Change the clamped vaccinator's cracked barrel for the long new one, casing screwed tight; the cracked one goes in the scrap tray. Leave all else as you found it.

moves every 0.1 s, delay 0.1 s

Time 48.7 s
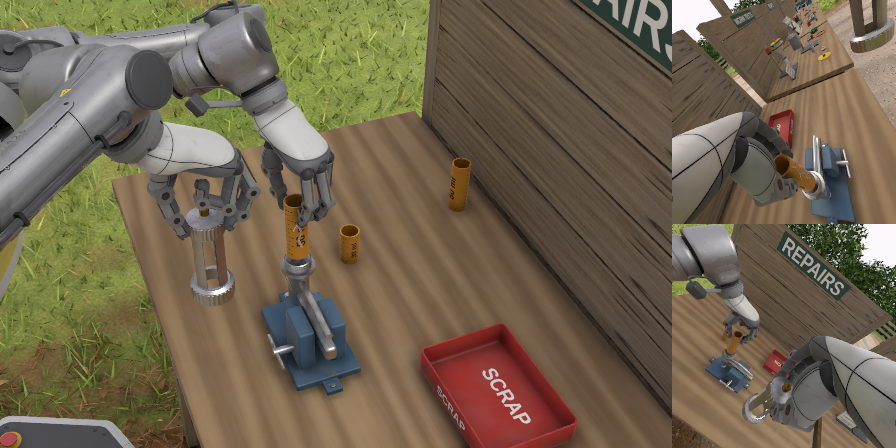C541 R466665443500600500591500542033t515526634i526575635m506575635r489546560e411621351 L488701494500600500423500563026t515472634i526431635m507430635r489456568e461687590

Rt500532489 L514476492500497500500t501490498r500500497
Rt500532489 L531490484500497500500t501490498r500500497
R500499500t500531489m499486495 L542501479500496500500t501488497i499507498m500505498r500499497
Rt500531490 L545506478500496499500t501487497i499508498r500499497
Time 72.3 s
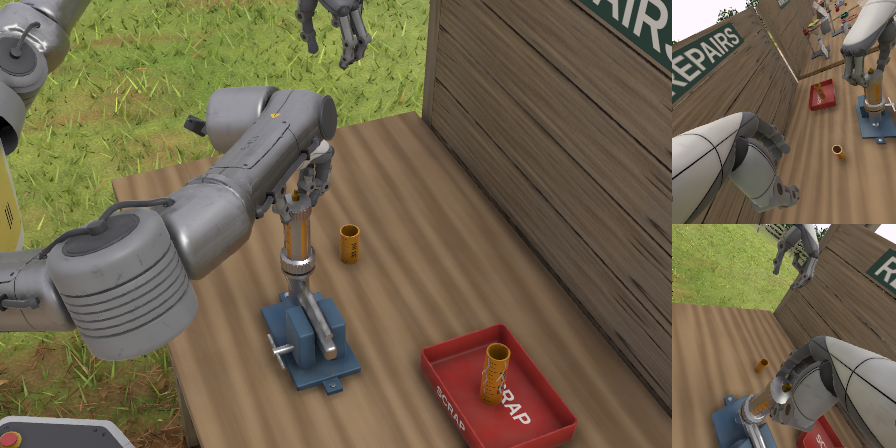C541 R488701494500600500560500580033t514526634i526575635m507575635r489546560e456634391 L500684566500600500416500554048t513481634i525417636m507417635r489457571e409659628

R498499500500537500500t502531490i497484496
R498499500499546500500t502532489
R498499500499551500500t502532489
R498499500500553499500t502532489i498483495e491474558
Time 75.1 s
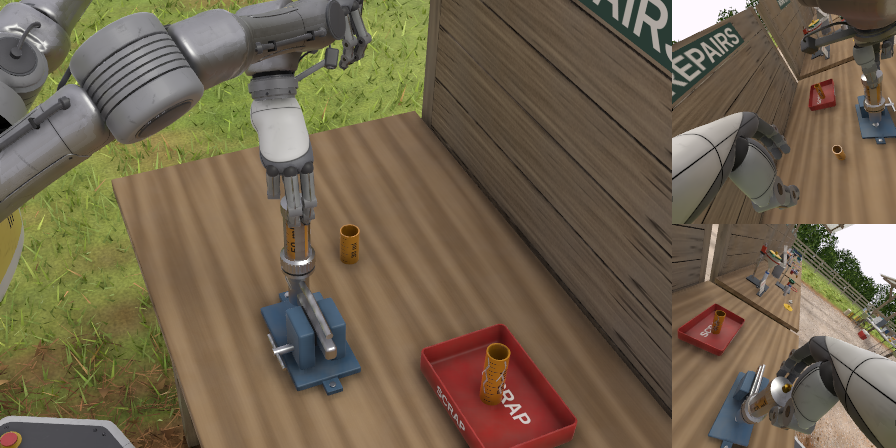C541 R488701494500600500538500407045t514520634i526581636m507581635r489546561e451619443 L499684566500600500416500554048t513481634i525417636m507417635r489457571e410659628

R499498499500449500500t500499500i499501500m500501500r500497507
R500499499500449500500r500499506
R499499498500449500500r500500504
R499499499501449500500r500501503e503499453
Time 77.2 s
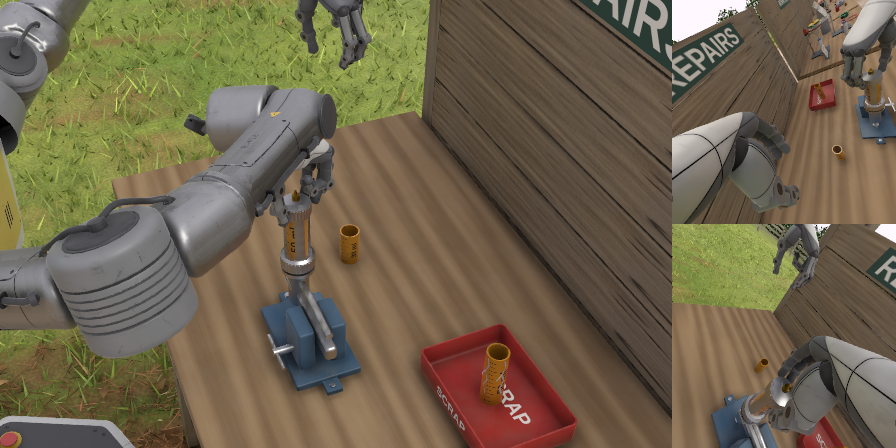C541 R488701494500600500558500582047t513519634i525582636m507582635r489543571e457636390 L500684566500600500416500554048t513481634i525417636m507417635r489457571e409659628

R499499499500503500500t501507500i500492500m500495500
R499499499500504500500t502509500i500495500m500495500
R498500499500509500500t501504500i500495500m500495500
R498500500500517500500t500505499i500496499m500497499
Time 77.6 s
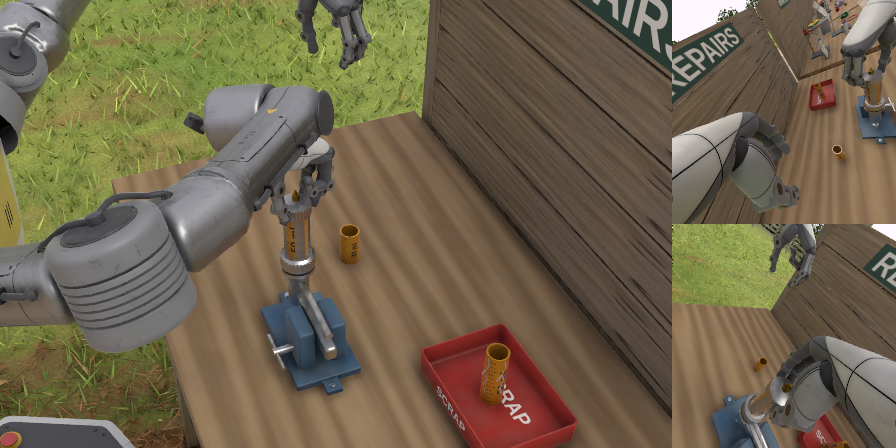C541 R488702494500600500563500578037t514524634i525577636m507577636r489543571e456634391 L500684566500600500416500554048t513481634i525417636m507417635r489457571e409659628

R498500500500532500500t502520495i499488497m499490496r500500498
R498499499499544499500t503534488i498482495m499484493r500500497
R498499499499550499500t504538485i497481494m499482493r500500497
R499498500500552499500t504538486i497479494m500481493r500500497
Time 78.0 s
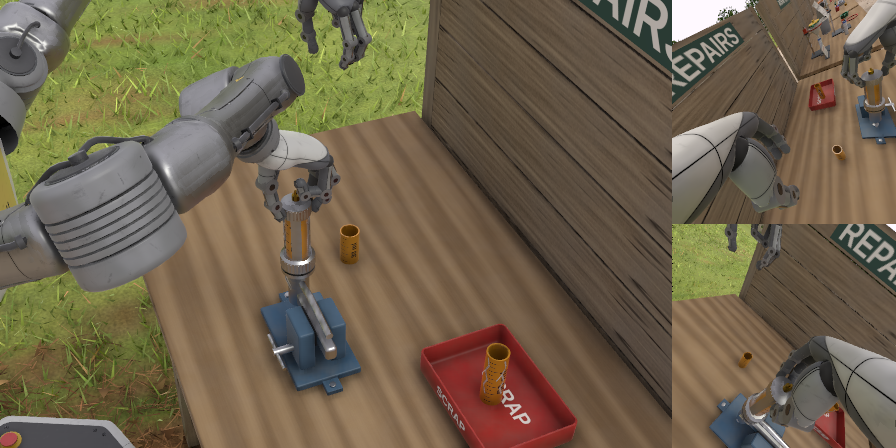C541 R488702494499600500593500537033t515526634i526575635m506575635r489543569e452620405 L499684566500600500416500554048t513481634i525417636m507417635r489457571e409659628

R499498500500552499500t504537486r500500497
R499499499499551500500t504537486r500500497
R499499499499551500500t503534488i497482495m499484494r500501497e497498554
R499499499499552500500t503530490i498484496m499486495r500501497
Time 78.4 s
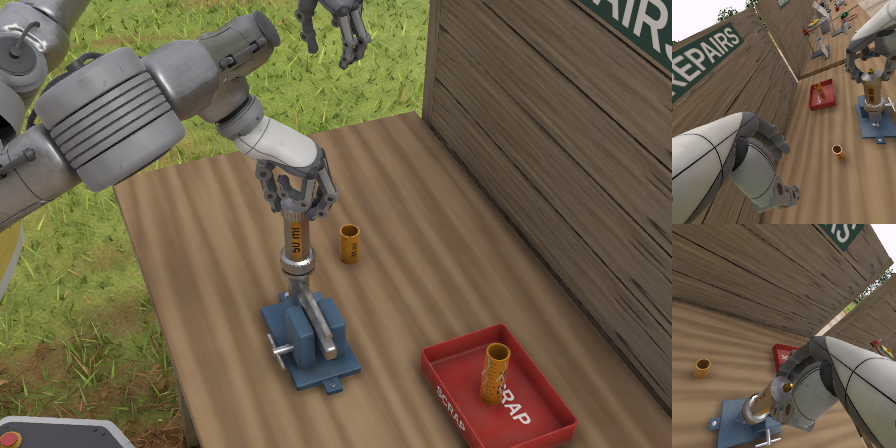C541 R488702494500600501593501463033t514526634i526575635m507575635r489544565e451616427 L500684566500600500416500554048t513481634i525417636m507417635r489457571e410659628

R499499499499552500500t502527492i498486497m499488496r500501497
R499499499499552500500t502524493i498487497r500501497
R499499499499552500500t501522494i498488497m500490497
R498499499499551500500t501520495i498489497r500501499e503519531
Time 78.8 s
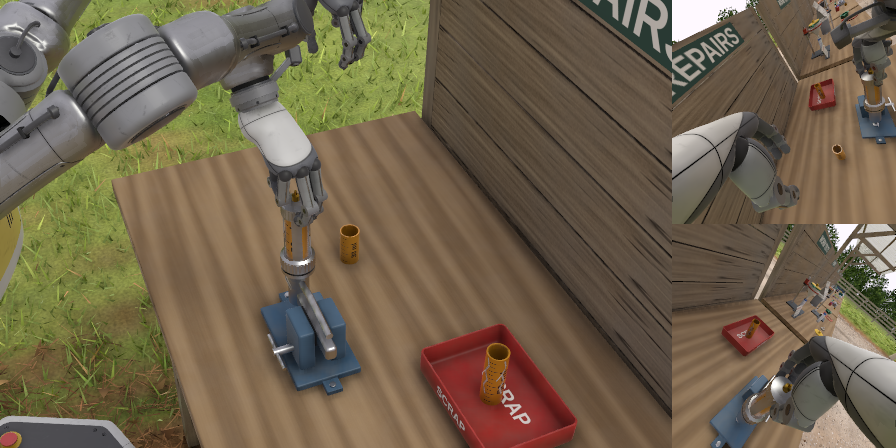C541 R488702494500600500540500409033t514525634i526575636m506575635r489545561e453622443 L500684566500600500416500554048t513481634i525417636m507417635r489457571e410659628

R498499499500551501500t501521495r500501499e502517526
R498499499500547500500t502523494i498488497 L498498499
R499499499500529500500t502526492i498487496m500489496
R499499499500511500500t502527492i498486496m500488496
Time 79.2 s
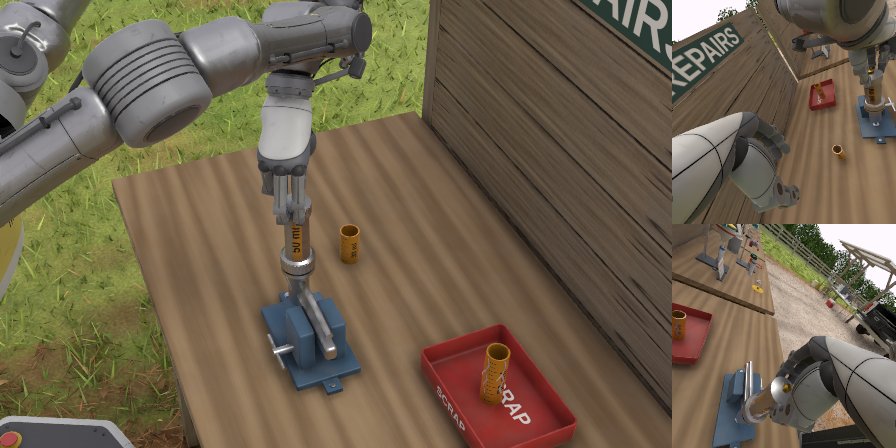C541 R488702494500600499471499404034t514525634i526575636m506575635r489546560e454628450 L500684566500600500416500554048t513481634i525417636m507417635r489457571e410659628

Rt502527491
Rt502530491i498485496m500486495
Rt502530491
Rt502530491i497484496
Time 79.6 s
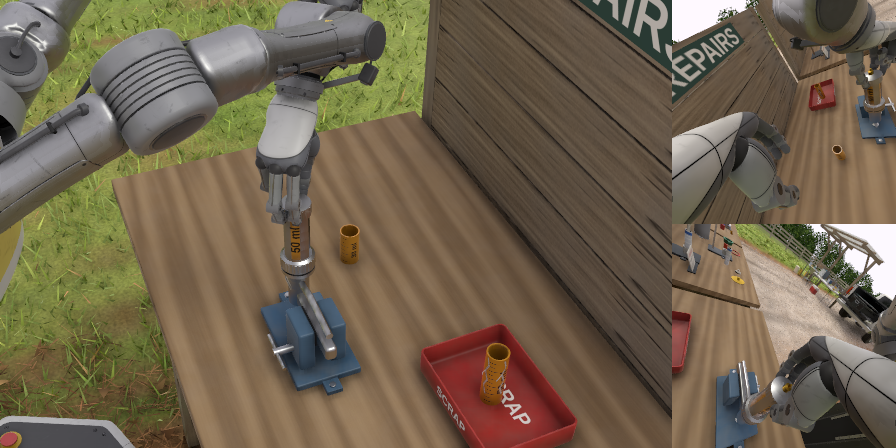C541 R488702494500600499467499405033t514525634i526575635m507575635r489546560e455629450 L500684566500600500416500554048t513481634i525417636m507417635r489457571e409659628

R498498499t502529491i497485496
Rt502528491m499487495
R498498499t502527492i498485496
Rt502527492
Rt502527492m500488496
Rt502527492
Rt501514497i499493498m500494498
R498497499500498500500t500499500i499500500m499500500
R498497499500494500500i500501500
R498498499500487500500m500501500
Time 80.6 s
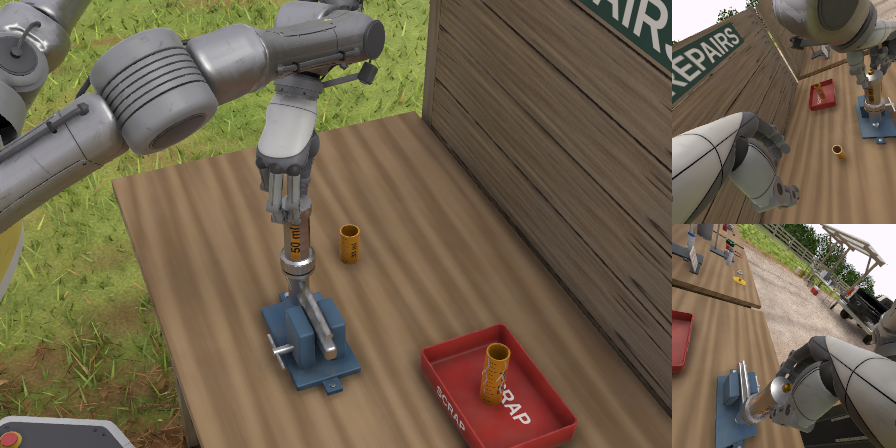C541 R488702494500600499471499404037t514523634i526577636m506576636r489546560e454628450 L500684566500600500416500554048t513481634i525417636m507417635r489457571e409659628

R498498499501476500500t500500499i500501500
R499498499501461500500m501501500
R499499498500452500500t499496500i500504500m500505500r500500501e489478488
R499499499500449500500t499495500i500506499m500507499r500498505
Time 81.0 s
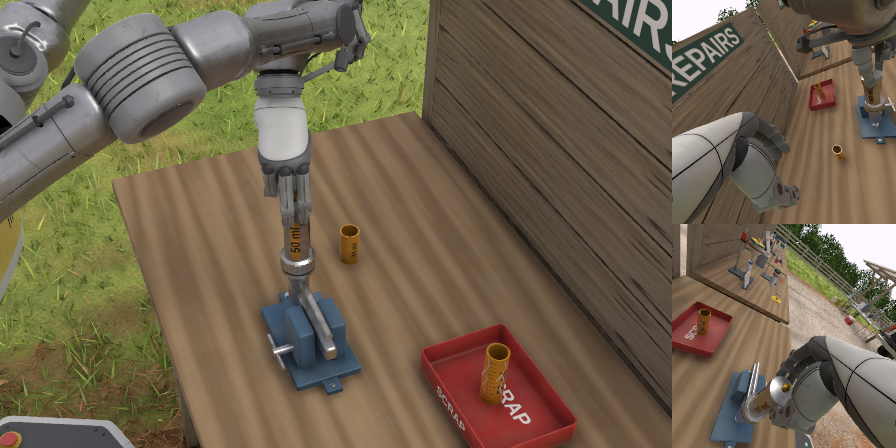C541 R488702494500600500514500401039t514523633i526578636m507578636r489546560e452623447 L499684566500600500416500554048t513481634i525417636m507417635r489457571e409659628

R499499499500449500500t499497501i499504500m500505500r500497507
R499498499500449499500t500499500i499501500m500501500r500498507
R499499498500449499500r500499506e499488462
R499499498500449500500r500500504
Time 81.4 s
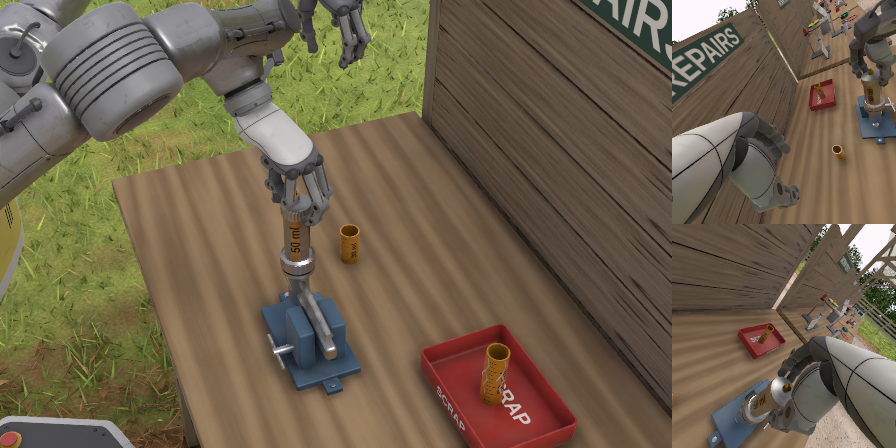C541 R488702494500600499585499447047t513519634i525583636m506583635r489543569e449613432 L500684566500600500416500554048t513481634i525417636m507417635r489457571e410659628

R499499499501449500500
R499499499501449500500e506509447
R499499498501449501500r500500501
R499499498501449501500
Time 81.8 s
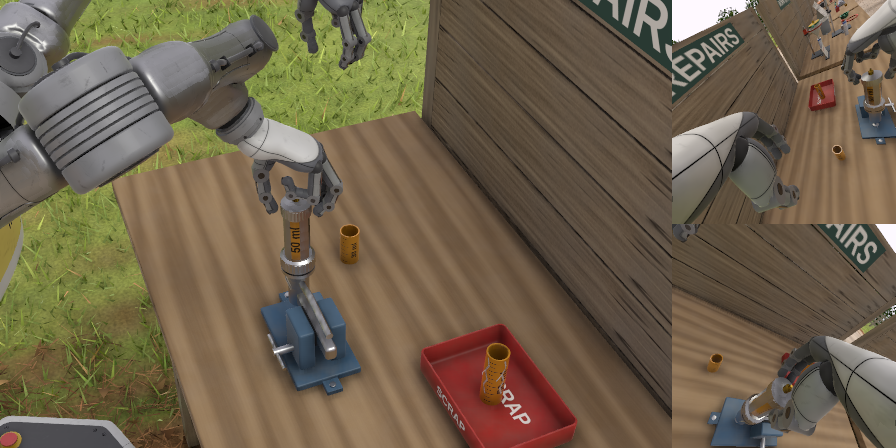C541 R488701495500600499598500521047t513519634i525583636m506582635r489543571e450616410 L499684566500600500416500554048t513481634i525417636m507417635r489457571e410659628

R499500498501450501500
R500500498501451501500
R501500499502461501500
R501500499502480501500
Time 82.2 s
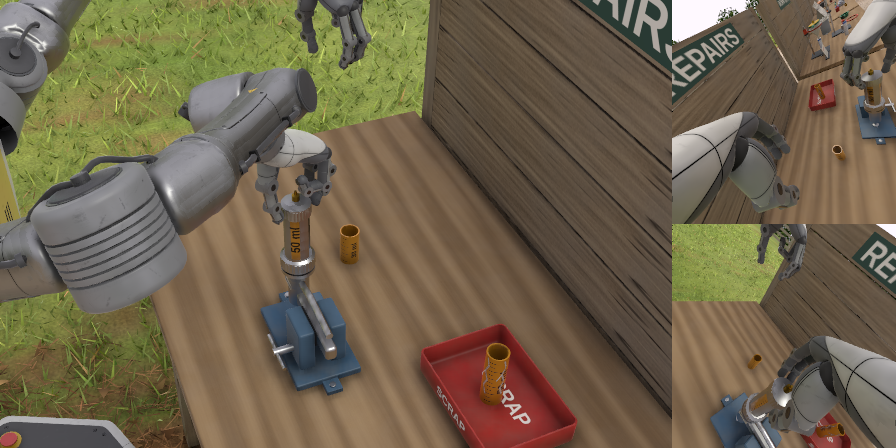C541 R488701494501600499561500579047t513519634i525583636m506582635r489543571e456633391 L500684566500600500416500554048t513481634i525417636m507417635r489457571e409659628

hold
hold
R499499499
Rt500502500i500497500m500497500
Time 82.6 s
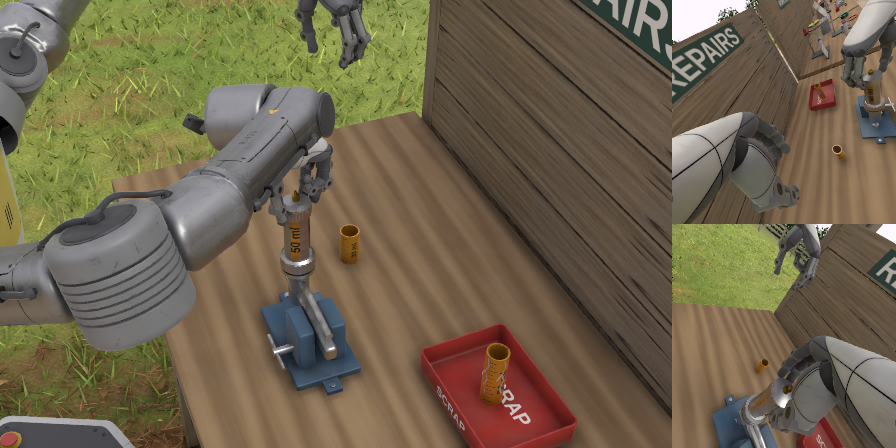C541 R488701495500600500557500582047t513519634i525583636m506582635r489543571e456635390 L499684566500600500416500554048t513481634i525417636m507417635r489457571e409659628

R499500498500502500500t501506501i500493500m500493500
R499500499500503500500t501509501i500495500m500495500
Rt501504500i500495500m500495500
R498499499500505500500t500505499m500497499
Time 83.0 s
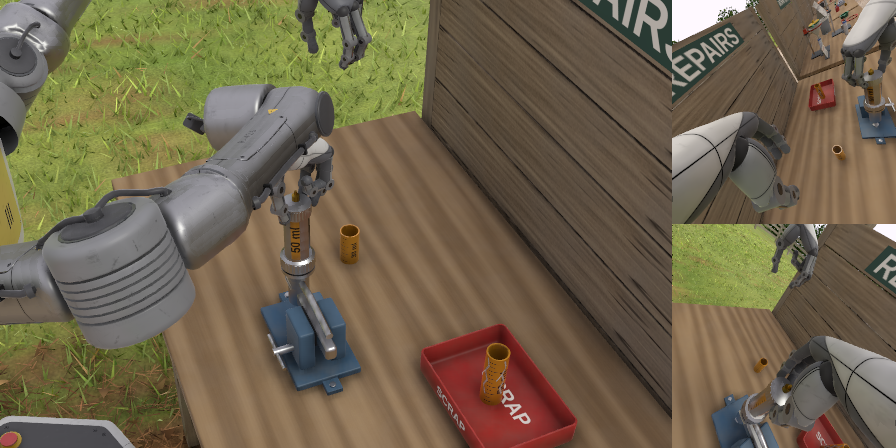C541 R488701494500600500560500580037t514524635i525577636m506577636r489543571e456635390 L500684566500600500416500554048t513481634i525417636m507417635r489457571e409659628

R499500499500512500500t502520495i499490498m500490497r500500498
R498500499500523500500t503534489i498483495m500484494r500500497
R498499499500538500500t504539485i498481494m500482493r500500497
R498499500500548499500t504539485i498480494m499481493r500500497
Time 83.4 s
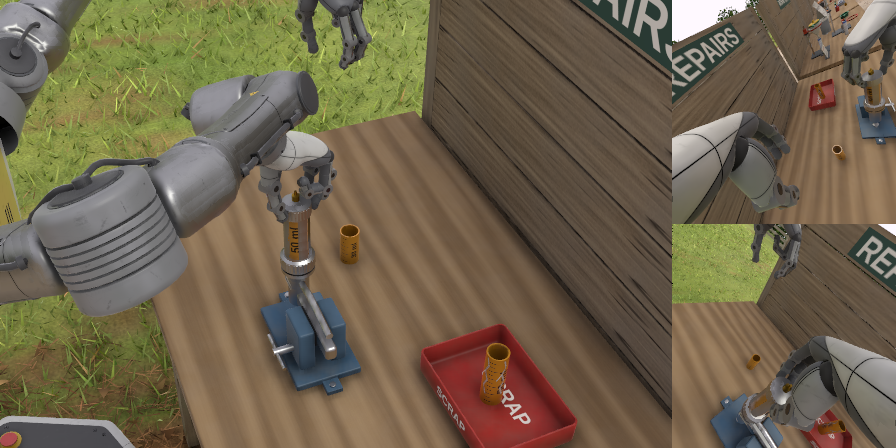C541 R488702494499600500583501555033t515526634i526576635m507576635r489543569e453624398 L500684566500600500416500554048t513481634i525417636m507417635r489457571e409659628

R498499500499551499500t504537486i497480494m499481493r500500497
R499499500499551499500t504535487i497481494r500500497
R499499500499552500500t503532489i497482495m500483494r500501497
R499499499499552500500t503529491i498485496m500486495r500501497
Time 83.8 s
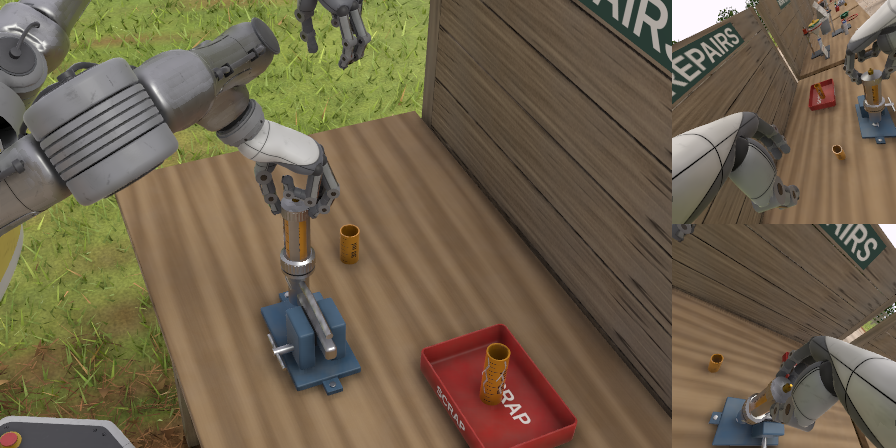C541 R488702494500600501599500483033t515526634i526575635m506575635r489544565e450615420 L499684566500600500416500554048t513481634i525417636m507417635r489457571e410659628

R499499499499552500500t502526492i498486497m500487496r500501497e497501553
R499499499499552500500t502524493i498487497m500488496r500501497
R498499499499551500500t502522494i498488497m500489497
R498499499499551500500t502521494i498489497r500501498
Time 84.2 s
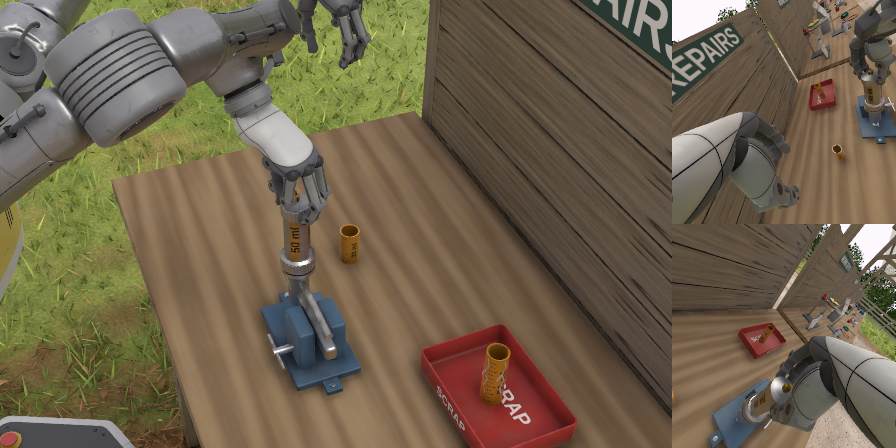C541 R488702494500600500558500419034t514526634i527575636m507575635r489545561e450617439 L499684566500600500416500554048t513481634i525417636m507417635r489457571e410659628

R498499499500551500500t502521494r500502499
R498500499500551500500t502523494i497488497m500489496
R498499499500551500500t502526492i497487496m500487495e510526518
R498499499500541500500t503528491i498485496m500486495
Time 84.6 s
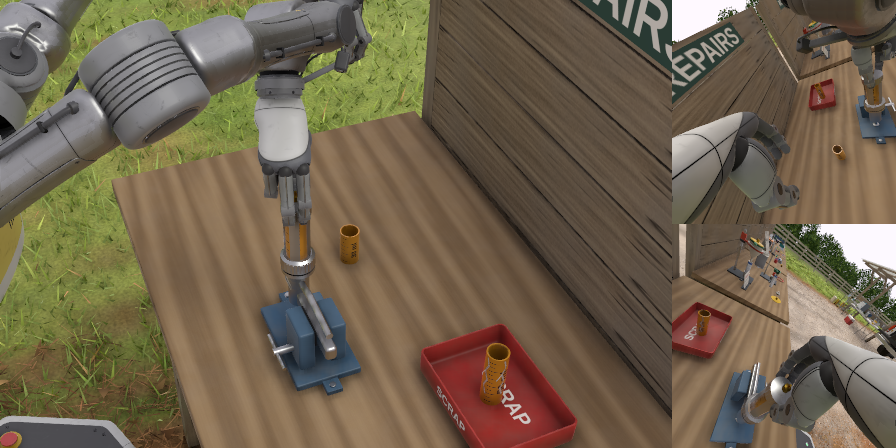C541 R488702494500600500485500401034t514525634i526575635m507575635r489547560e454627448 L500684566500600500416500554048t513481634i525417636m507417635r489457571e410659628

R498499499500520500500t503529491i498485496
R498499499500505500500t503530491i498484496
Rt503530491i497485496
Rt503530491m499486495
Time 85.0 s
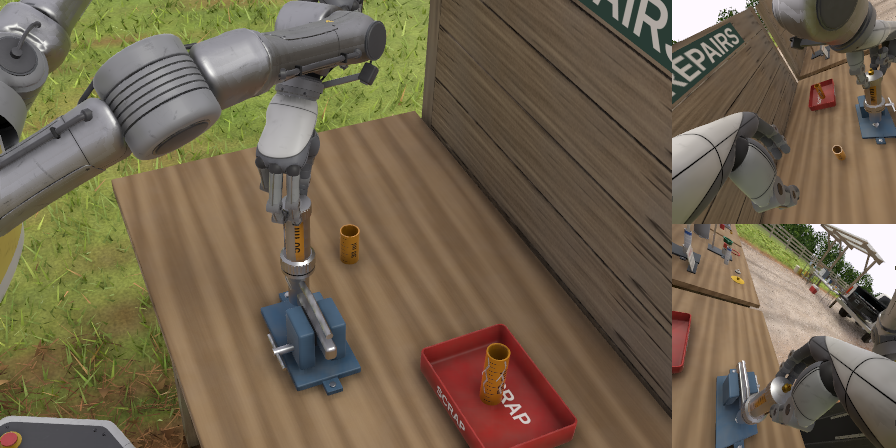C541 R488702494500600499467499406033t514526634i527575635m507575635r489547560e455630449 L499684566500600500416500554048t513481634i525417636m507417635r489457571e409659628

Rt501517496i498492498m499492497
R498499499500498500500t500502500i500499500m500499500
R498498499500494500500t500499500i501500500m501500500
R498498499500487500500i500501500m501501500
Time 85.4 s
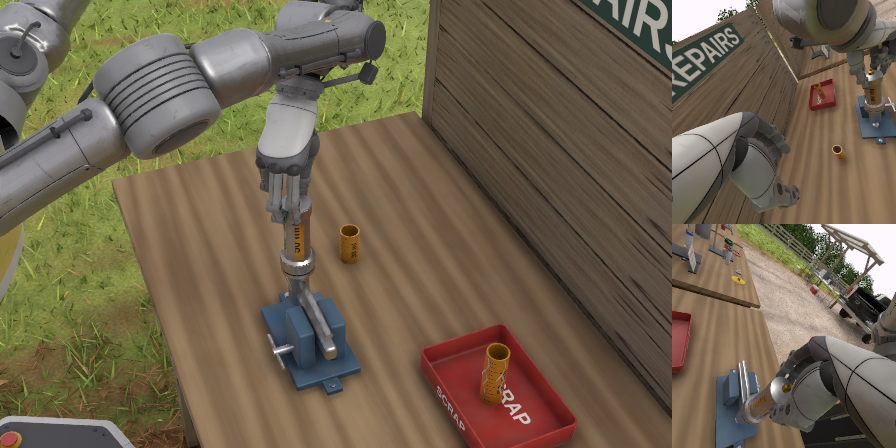C541 R488702494500600499470499405036t514524634i527577636m507576636r489547560e455629449 L500684566500600500416500554048t513481634i525417636m507417635r489457571e409659628

R498499498501476500500t500500499
R499499498501463500500t500500499i500501500m500501500
R499499499500453500500t499496500i500504500m500504500
R499498499500449500500t499494500i500506499m499506499r500498505e491478483
